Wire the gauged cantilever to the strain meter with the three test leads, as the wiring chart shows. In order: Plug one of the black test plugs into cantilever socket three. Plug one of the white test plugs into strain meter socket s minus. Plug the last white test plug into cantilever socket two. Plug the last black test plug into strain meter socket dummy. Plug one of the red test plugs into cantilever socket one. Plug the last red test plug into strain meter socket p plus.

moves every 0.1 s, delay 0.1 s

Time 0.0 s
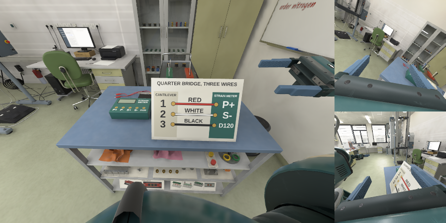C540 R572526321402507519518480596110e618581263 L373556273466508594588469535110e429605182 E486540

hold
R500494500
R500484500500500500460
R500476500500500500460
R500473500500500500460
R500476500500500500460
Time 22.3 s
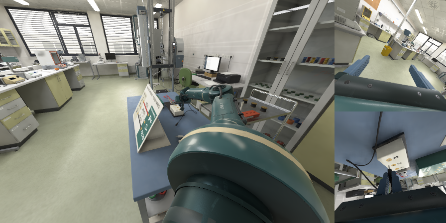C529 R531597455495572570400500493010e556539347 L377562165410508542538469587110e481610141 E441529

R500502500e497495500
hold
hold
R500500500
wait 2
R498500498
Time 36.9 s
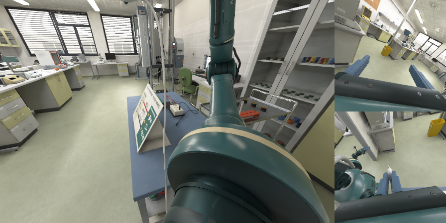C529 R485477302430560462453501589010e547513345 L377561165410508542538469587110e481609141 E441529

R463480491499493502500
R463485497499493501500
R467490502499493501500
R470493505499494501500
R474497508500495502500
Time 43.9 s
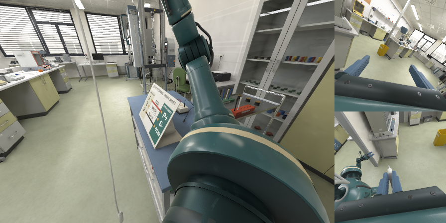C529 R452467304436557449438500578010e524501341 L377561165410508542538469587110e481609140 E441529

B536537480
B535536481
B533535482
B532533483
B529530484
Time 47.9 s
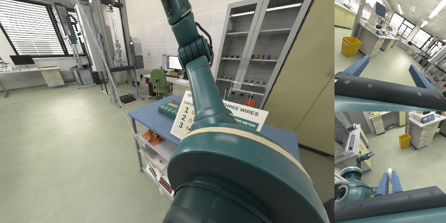C529 R452467304436557449438500578010e524501341 L377561165410508542538469587110e481609141 E441529

B577499476
B577499476
B577499476
B578499475
B578499475
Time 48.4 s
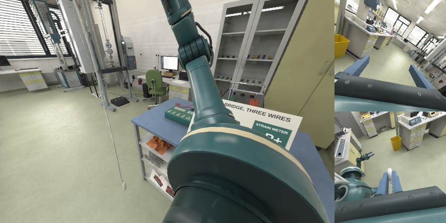C529 R452467304436558449438500578010e524501341 L377561165410508542538469587110e481609141 E441529

B578499475
B578499475
B578499476
B577499476
B576499476
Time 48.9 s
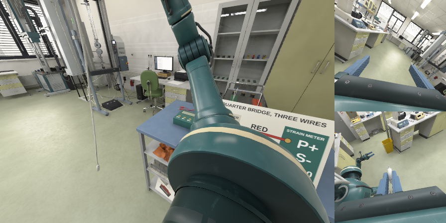C529 R452467304436557449438500578010e524501341 L377561165410508542538469587110e481609141 E441529

B576499476
B575499476
B573499477
B572499477
B570499478
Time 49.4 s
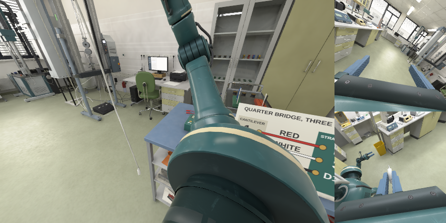C529 R452467304436558449438500578010e524501341 L377561165410508542538469587110e481609140 E441529

B569499478
B567499479
B565499480
B563499481
B560499481
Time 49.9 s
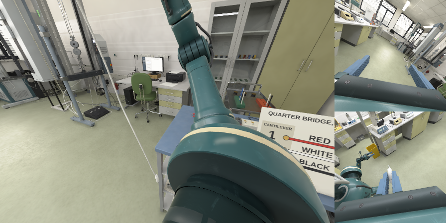C529 R452467304436558449438500578010e524501341 L377561165410508542538469587110e481609140 E441529

B558500481
B555500482
B553500483
B550499484
B548500485
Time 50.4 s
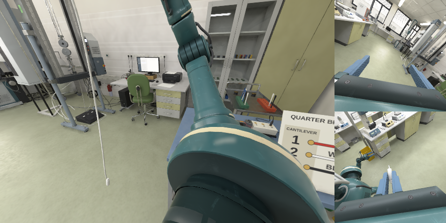C529 R452467304436558449438500578010e524501341 L377561165410508542538469587110e481609141 E441529

B544500486
B541500487
B538500488
B535500489
B531500491
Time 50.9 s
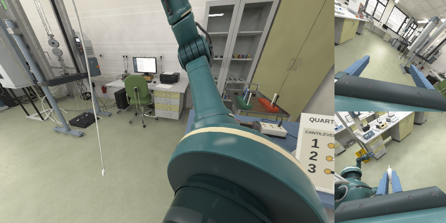C529 R452467304436557449438500578010e524501341 L377561165410508542538469587110e481609140 E441529

B528500492
B525500492
B521500493
B517500494
B513500496
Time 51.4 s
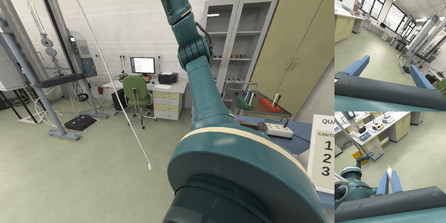C529 R452467304436558449438500578010e524501341 L377561165410508542538469587110e481609140 E441529

B510500497
B507500498
hold
B502501498
B503502494
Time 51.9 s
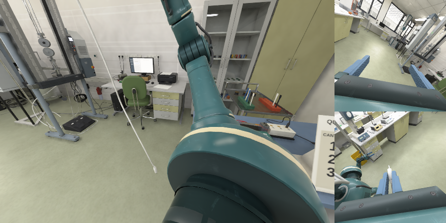C529 R452467304436558449438500578010e524501341 L377561165410508542538469587110e481609140 E441529

B506503489
B509504485
B513506480
B515507475
B518508470
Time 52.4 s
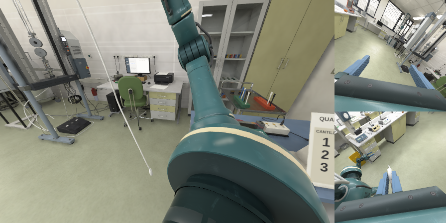C529 R452467304436557449438500578010e523501341 L377561165410507542538469587110e481609140 E441529

B520509466
B523511462
B526512458
B528513454
B531513449
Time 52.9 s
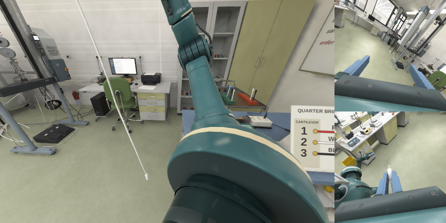C529 R452467304436557449438500578010e524501341 L377561165410507542538469587110e481609141 E441529

B533514445
B535515442
B537516439
B540517435
B542518432
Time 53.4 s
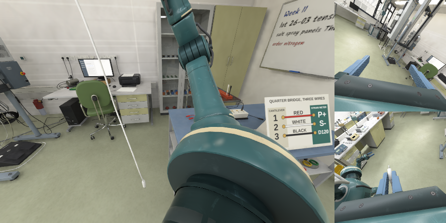C529 R452467304436557449438500578010e524501341 L377561165410507542538469587110e481609141 E441529

B543518429
B545519426
B547519423
B548520421
B549520419
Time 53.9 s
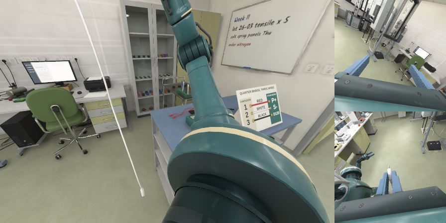C529 R452467304436557449438500578010e524501341 L377561165410507542538469587110e481609141 E441529

B551521417
B552521416
B553521414
B553521413
B554522412
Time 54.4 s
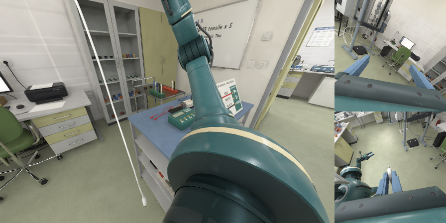C529 R452467304436558449438500578010e524501341 L377562165410508542538469587110e481609141 E441529

B554522412
B555522411
B555522411
B555522411
B554521411
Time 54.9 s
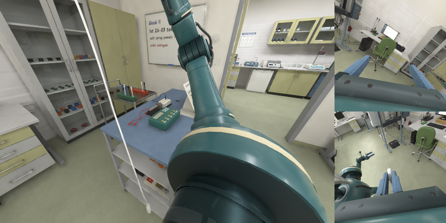C529 R452467304436557449438500578010e524501341 L377561165410508542538469587110e481609141 E441529

B554521412
B553522413
B552522414
B552521415
B551520417
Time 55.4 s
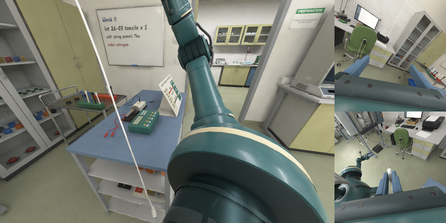C529 R452467304436557449438500578010e524501341 L377562165410508542538469587110e481609141 E441529

B550520419
B548520421
B547520423
B545519425
B544518428
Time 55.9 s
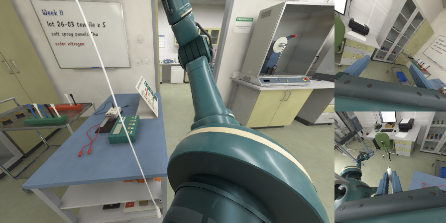C529 R452467304436557449438500578010e524501341 L377561165410508542538469587110e481609141 E441529

B542517432
B540517435
B537516438
B535516441
B533515445
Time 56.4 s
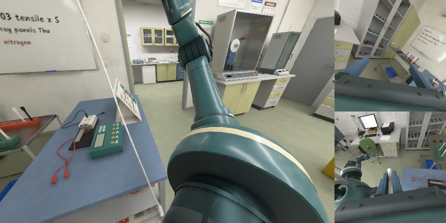C529 R452467304436557449438500578010e524501341 L377561165410508542538469587110e481609141 E441529

B531514449
B529512453
B526512457
B523511461
B521510465
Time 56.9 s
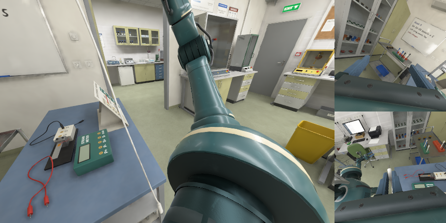C529 R452467304436557449438500578010e524501341 L377561165410508542538469587110e481609140 E441529

B518508470
B515507474
B512506479
B510505484
B507503489
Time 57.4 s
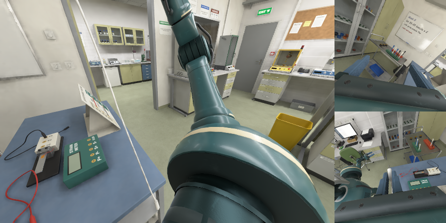C529 R452467304436557449438500578010e524501341 L377561165410508542538469587110e481609140 E441529

B504502493
hold
hold
hold
hold
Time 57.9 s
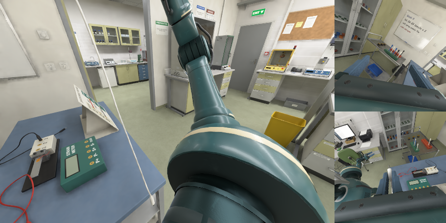C529 R452467304436557449438500578010e524501341 L377561165410507542538469587110e481609141 E441529

hold
hold
E511502
E537506
E572512
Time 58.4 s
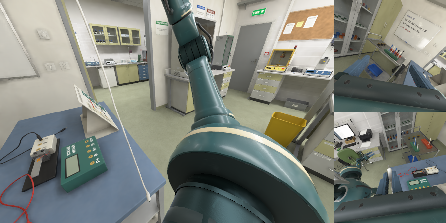C529 R453467304436557449438500579010e525501341 L377561166410508543539469587110e480609141 E441529

E602517
E618520
E616520
E596517
E562511
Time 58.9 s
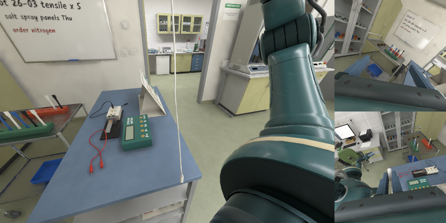C534 R497465319419557485482500598010e577499318 L364559233441508580575469558110e444607162 E470534

hold
hold
hold
hold
hold
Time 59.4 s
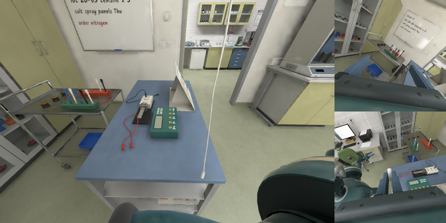C536 R517464319418557503504500600010e595498300 L369558263459508591586469541110e432606176 E482536

hold
hold
hold
hold
hold
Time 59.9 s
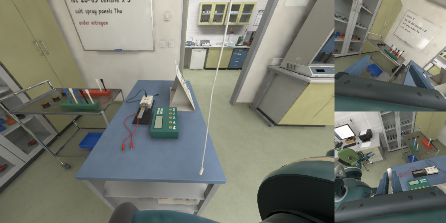C536 R517464319418557503504500600010e595498300 L370558263459508591586469541110e432606176 E482536

hold
hold
hold
hold
hold
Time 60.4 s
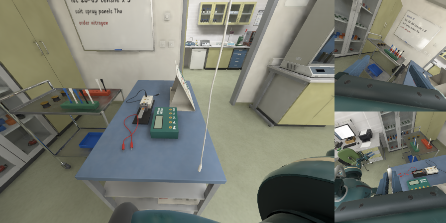C536 R517464319418557503504500600010e595498300 L370558263459508591586469541110e432606176 E482536

hold
hold
hold
hold
hold
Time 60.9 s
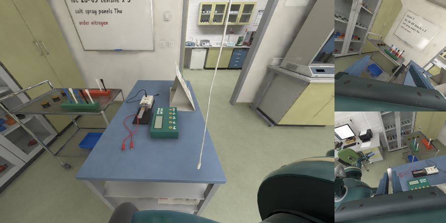C536 R517464319418557503504500600010e595498300 L370558263459508591586469541110e432606176 E482536

hold
hold
hold
hold
hold
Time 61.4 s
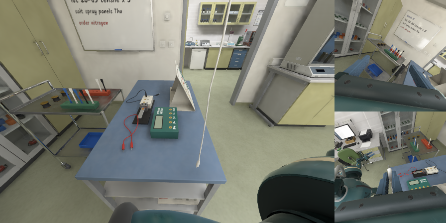C536 R517464319418557503504500600010e595498300 L370558263459508591586469541110e432606176 E482536

hold
hold
hold
hold
hold
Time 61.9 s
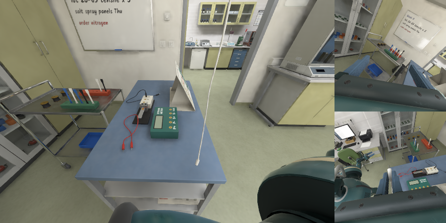C536 R517464319418557503504500600010e595498300 L370558263459508591586469541110e432606176 E482536

hold
hold
hold
hold
hold
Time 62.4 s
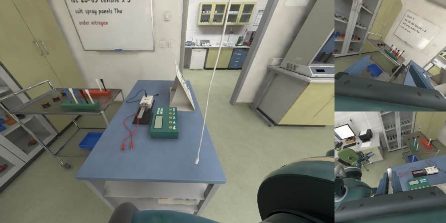C536 R517464319418557503504500600010e595498300 L370558263459508591586469541110e432606176 E482536

hold
hold
hold
hold
hold
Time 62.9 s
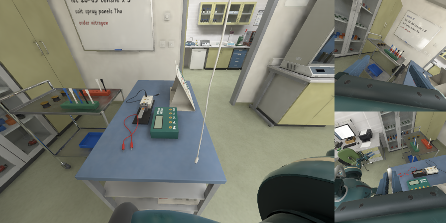C536 R517464319418557503504500600010e595498300 L370558263459508591586469541110e432606176 E482536

hold
hold
hold
hold
hold
